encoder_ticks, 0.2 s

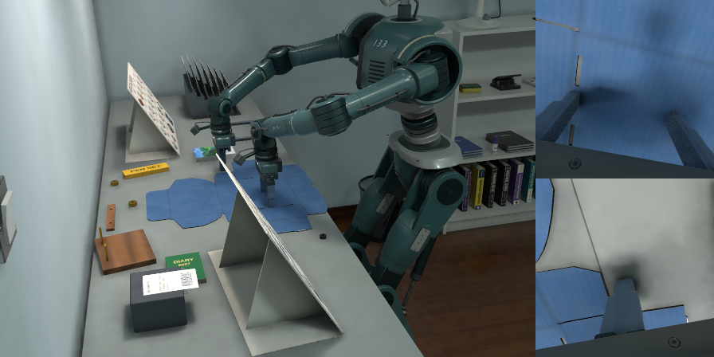R joints 75 30 -97 66 84 -70 38, 555 -204 12, 2 1 -100, -1 -100 -1, 0. L joints 79 20 -106 86 80 -70 69, 456 61 15, 0 0 -100, 0 -100 0, 99. Torso joints 416. Base. Camera 750 1673 786, -17 -90 -40, -98 20 -4
2902,2387,939,2797,3005,1251,2482,0,2944,2273,843,3025,2963,1251,2835,99,416,0,0,2048

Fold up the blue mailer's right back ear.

2900,2385,941,2792,3009,1250,2477,0,2932,2264,836,3005,2960,1259,2830,100,414,0,0,2048
